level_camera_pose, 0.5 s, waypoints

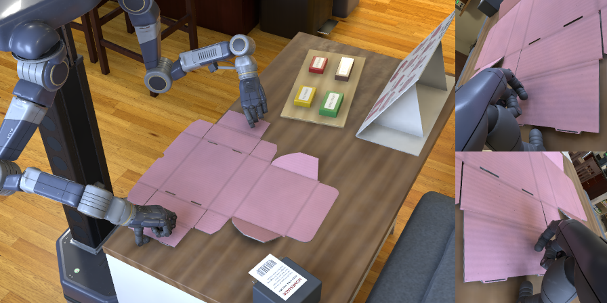R -233 1321 1110, 16 98 -9, 87 -10 48, 29, tips 16 17 107, 16 78 108, 6 44 74, -10 40 66, -21 39 60. L 23 1321 1567, 16 98 -9, -4 10 99, 29, tips 15 -17 107, 16 -77 107, 6 -44 75, -10 -41 66, -21 -39 59. Base. Camera 1320, -3 68 74, 100 4 0
R442830528516598491587490548029t500500500i500500500m500500500r500500500l500500500 L506830642516598491496510599029t500500500i500500500m500500500r500500500l500500500 B500500500

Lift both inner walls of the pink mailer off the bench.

R443830530516598491587490548029t501500500i499499500l501500499 L504831639516598491496510599029t501501500r499500501
